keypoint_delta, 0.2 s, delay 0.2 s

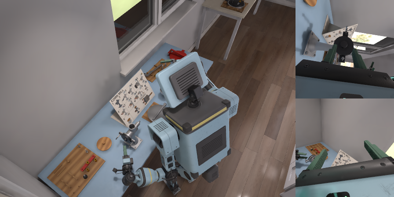R 91 1008 999, -99 7 -9, -11 -41 90, 110. L -179 1389 610, -19 2 98, 7 -100 4, 46. Base. Camera 1561, -1 80 60, 100 1 0

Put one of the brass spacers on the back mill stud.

R500500500 L478466498505552509485544478 B500500500
